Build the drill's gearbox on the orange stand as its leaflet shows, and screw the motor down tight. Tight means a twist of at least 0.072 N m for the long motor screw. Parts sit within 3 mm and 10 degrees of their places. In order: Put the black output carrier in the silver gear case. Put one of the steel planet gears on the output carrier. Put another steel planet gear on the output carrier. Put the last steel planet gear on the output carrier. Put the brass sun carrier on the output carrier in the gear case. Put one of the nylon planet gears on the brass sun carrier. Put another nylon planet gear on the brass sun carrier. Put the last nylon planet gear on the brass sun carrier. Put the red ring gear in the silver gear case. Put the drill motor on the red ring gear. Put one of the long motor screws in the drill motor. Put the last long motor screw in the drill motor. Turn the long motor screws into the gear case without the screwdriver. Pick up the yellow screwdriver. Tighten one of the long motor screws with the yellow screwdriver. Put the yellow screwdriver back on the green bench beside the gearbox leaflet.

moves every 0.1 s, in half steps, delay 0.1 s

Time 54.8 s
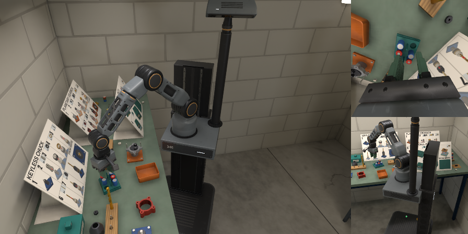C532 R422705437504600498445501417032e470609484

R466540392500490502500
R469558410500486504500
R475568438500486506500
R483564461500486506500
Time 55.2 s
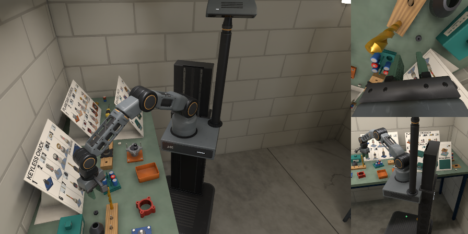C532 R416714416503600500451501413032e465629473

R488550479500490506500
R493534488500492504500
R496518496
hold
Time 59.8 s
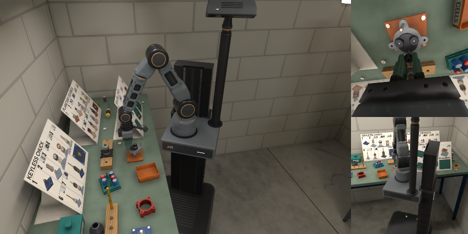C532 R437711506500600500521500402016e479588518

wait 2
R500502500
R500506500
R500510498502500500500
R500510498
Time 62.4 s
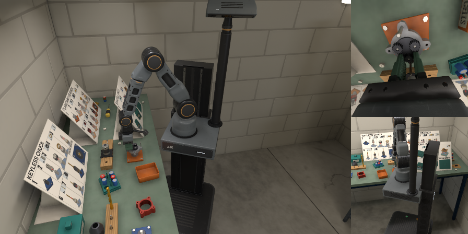C532 R437717506500600501521501402021e474591516

R500454500
R502432498500498500500
R503422492500496500500
R508408475500490500500
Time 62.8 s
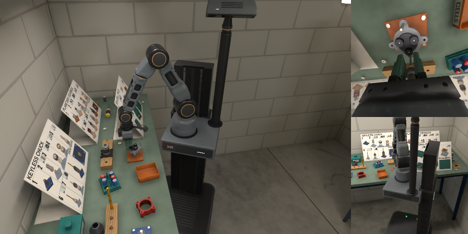C532 R437709506500600500521501402021e481587518

R515396459500486500500
R518392451500482498500
R518398451500480498500
R517414457500482498500
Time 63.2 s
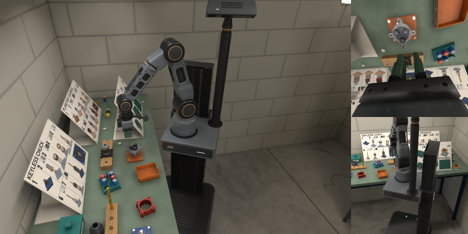C532 R439688499500600501530501405021e498581521

R514434465500486500500
R508454475500492500500
R505470484500494498500
R501486492
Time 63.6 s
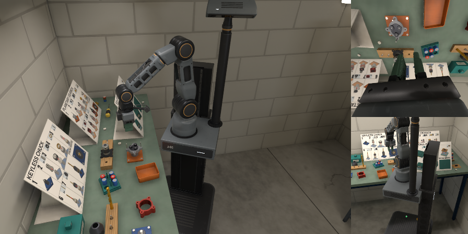C532 R442673491500600501540501408021e508580524

hold
R500500500
hold
hold
B495500496
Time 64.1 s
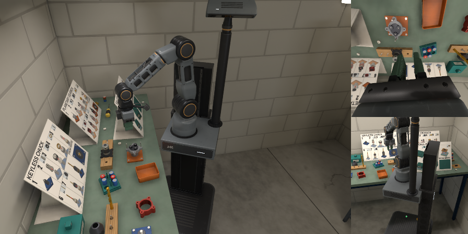C532 R442672490501600501541500409021e508580524

B486500489
B475500480
B465501472
B455501464
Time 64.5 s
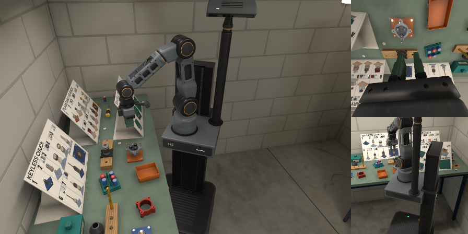C532 R443672500501600501537500407021e509580529

R500500502 B447502458
B440503454
B435503449
B432503448
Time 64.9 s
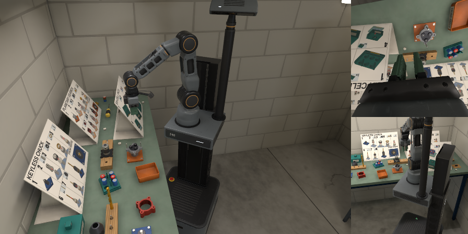C532 R445672536501600501524500403021e516580557

B430503447
R500500500 B428504445
B429504445
B433503448
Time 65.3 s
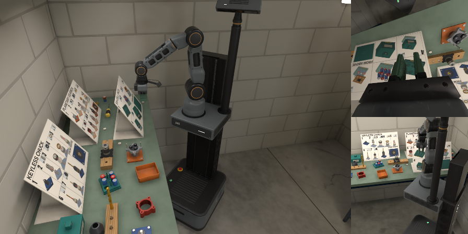C532 R454672571501600500510500400021e525580578

B439503455
B443502458
R500498500500500502500 B451502462
R500500498 B461502470
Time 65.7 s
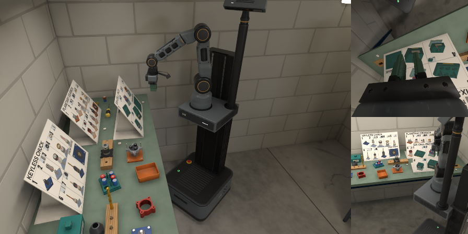C532 R466672603501600500497500400021e538580602

B470501477
B481501487
R498500498 B491501495
R498500496 B503500492
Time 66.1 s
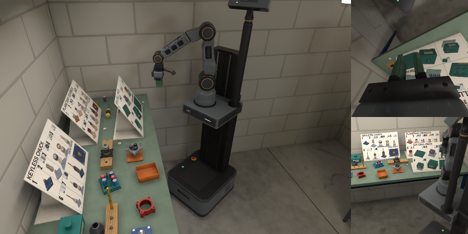C532 R473672616500600500491500400021e547580613

B515500482
B528500466
B539499451
B549498438
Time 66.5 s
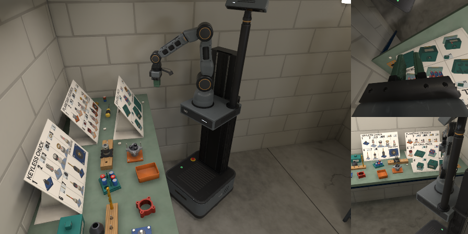C532 R466672616500600500483500401021e539580607

R498500500 B556496429
R498500502 B563496423
B565495421
B569495419
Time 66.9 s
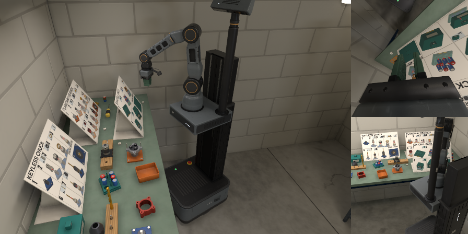C532 R448671620500600500463500407021e517580597

B567495420
B563495427
B557496432
B549497443
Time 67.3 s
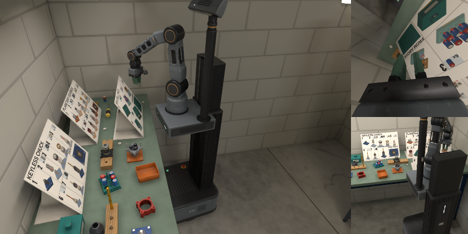C532 R431672628500600500446500416021e498580591

B540497454
B530498466
R502500500 B517499482
hold
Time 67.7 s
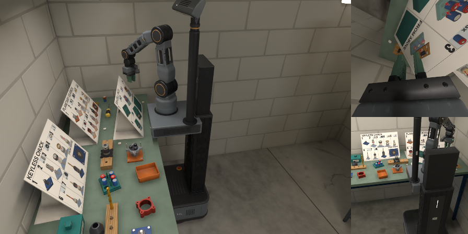C532 R421672634500600500435500424021e480580589

hold
hold
hold
R482484503500494500500
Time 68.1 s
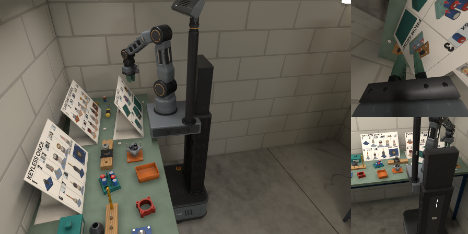C532 R421672634500600500435500424021e480580589

R465464509500488502540
R437448513500482502540
R413446516502476502540
R391460518502470504540
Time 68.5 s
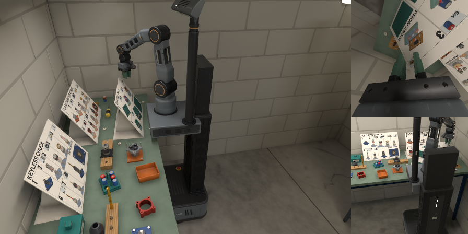C532 R409662636499600501445500416024e475580592

R377480519502468504538
R375512519500468504500
R377540521500470504500
R387564520500470504500
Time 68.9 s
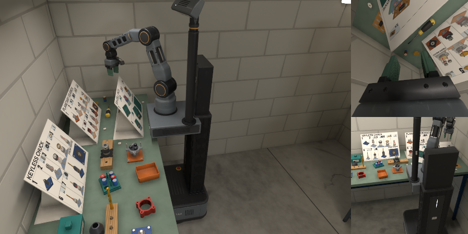C532 R384663640497600501465500406060e457586601

R395580522502470504500
R406592525502470506500
R412598526501468508500
R418602528501468512500
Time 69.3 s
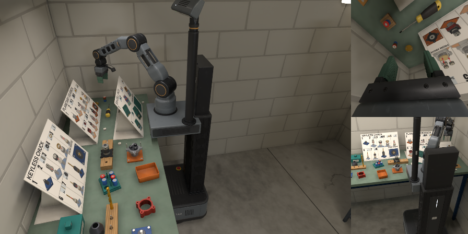C532 R364681645494600501487500401062e438600609

R422606528501468514500
R430602527501468514500
R436596527501470514500
R447580522501476514500
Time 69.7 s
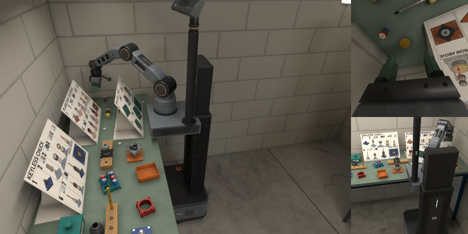C532 R350699649486599499507500400062e428613615

R457566517499480510500
R469544512499486508500
R483528509500490506500
R492514505500496504500
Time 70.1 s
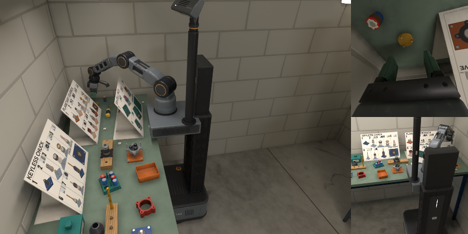C532 R342712652480598496520500402062e421628619

R498506502
hold
hold
hold
hold
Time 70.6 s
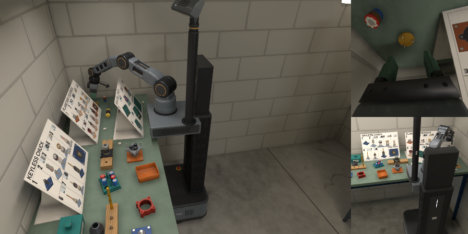C532 R341713653480598496521500402062e420629619

R496510504500516500500
R492520507500532500500
R488530507500542500500
R488536507500546500500
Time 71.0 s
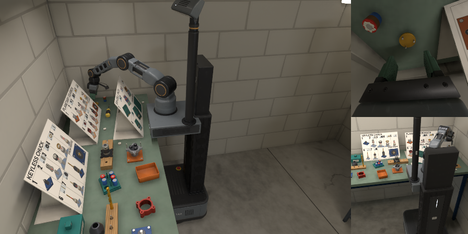C532 R340715653479598499506500400062e420630620

R490542507502540500500
R494548506500534500500
R496546502500520500500
R498540502
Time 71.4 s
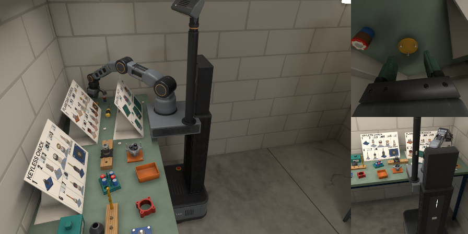C532 R339724655480598504479500402062e417636619

R498530500
R500520500500500500460
R500510500500500500460
R500504500500500500460
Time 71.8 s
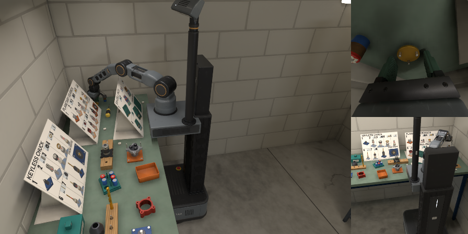C532 R339730655480598505478500403062e416641620

R500500500
R500498500500500500460
R500498500500500500460
R500498500500500500490
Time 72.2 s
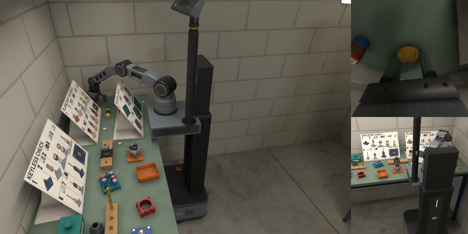C532 R338730655480598505478500403045e416642620

R500500500500500500490
R500500500500500500490
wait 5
R504476498
R510450493
R525422480500500496500
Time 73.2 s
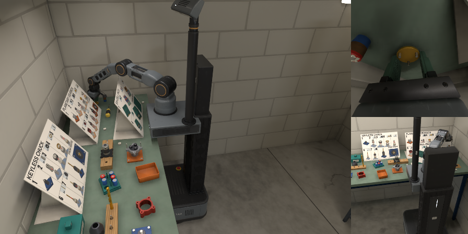C532 R339727655480598505478500403045e416640620

R540412467497500492500
R549404450497500490500
R556406436497500488500
R556418418497500488500
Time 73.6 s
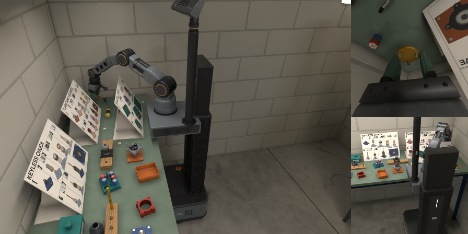C532 R347709647484599504478500403045e422622615

R555432402497500488500
R548454390497500488500
R542470381497500486500
R535482375497500486500
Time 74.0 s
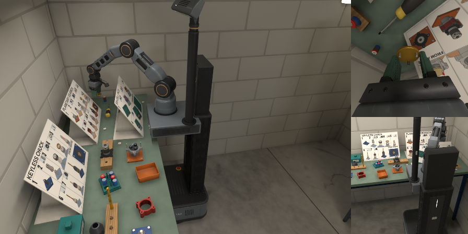C532 R358696627492600502478500403045e431604605

R531488371497500488500
R531494371497500490500
R529494370495500490500
R529494370495500490500
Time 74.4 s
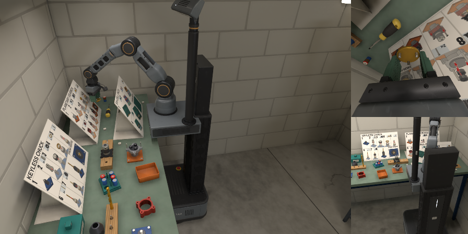C532 R364694600499600501478501403045e435598593

R529494370497498490500
R533496371497496490500
R535496373497496492500
R541496377498496494500
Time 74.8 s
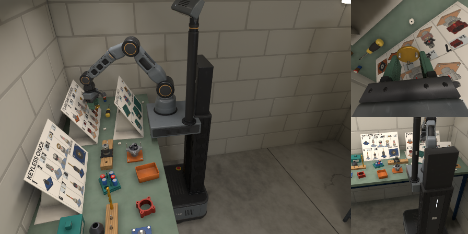C532 R371693574506600499479500402045e438595583

R545498376498492496500
R554502382500490498500
R562504383500488500500
R572506391498484502500
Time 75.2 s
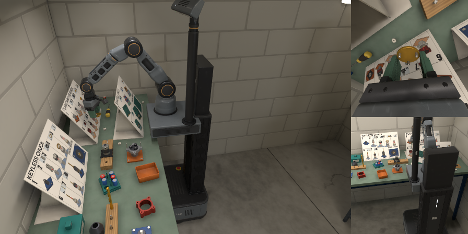C532 R381693549507600500485501401045e442593573

R579508398498480506500
R588512407499478510500
R596514415501476512500
R603516426499472512500
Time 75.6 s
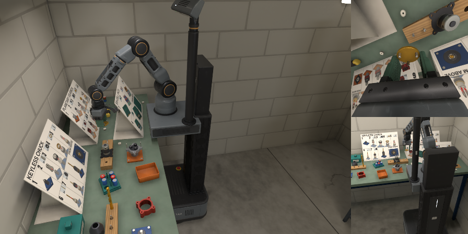C532 R398695529502600500499500400045e450590565

R607516432497470514500
R612518438497470516500
R612518444497470518500
R607520448495470516500
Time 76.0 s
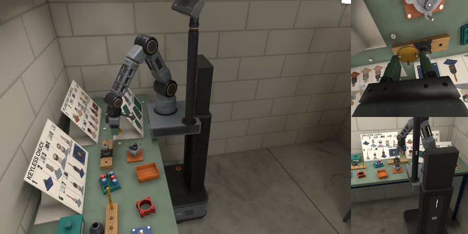C532 R423699514489599498523501403045e464586560

R595522453495474514500
R574532463495480510500
R548540474496486506500
R525538488498492502500
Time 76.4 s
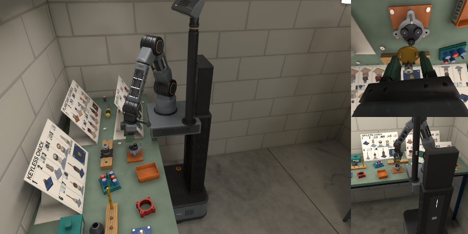C532 R438704507481598493536500407045e470586557

R508528495
R500516500
hold
hold
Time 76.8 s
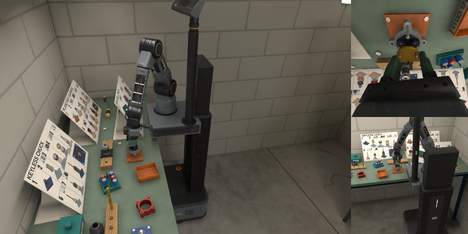C532 R440709506481598492538500408045e469589552

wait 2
R502502500500502500500
R504506500498504498500
R504508502
R502508502498502498500
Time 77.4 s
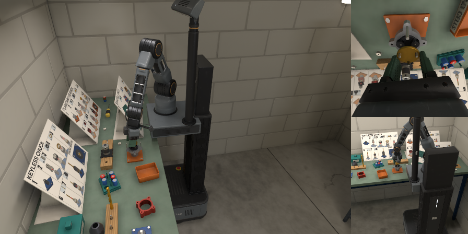C532 R440710506481598492537499407045e469589552

R500510500
R500510500
R500510500
R500508502
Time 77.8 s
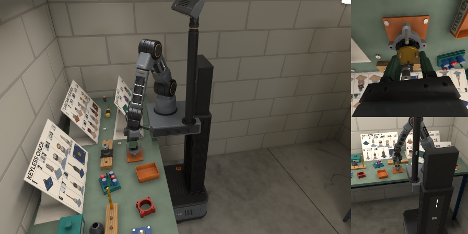C532 R441712506482598491536498407045e468590550

R500508500
R500508500
R500508500
hold
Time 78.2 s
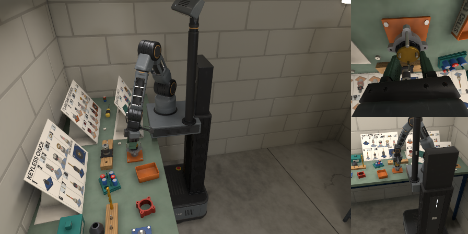C532 R441713506482598491536498407045e467591549

hold
R500500500500500500515
R500500500500500500509
hold
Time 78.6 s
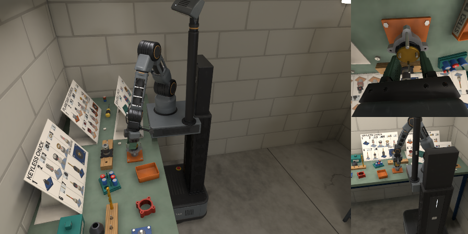C532 R441714506482598491536498407045e467591549

hold
hold
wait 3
R500480502502500500500
R500458502504500502500
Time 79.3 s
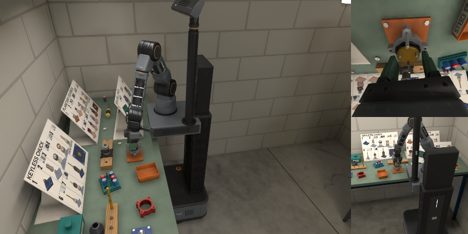C532 R441714506482598491536498407054e468590549

R498444504502504502500
R493448509500510502478
R481466521500524502500
R474486534500540502500
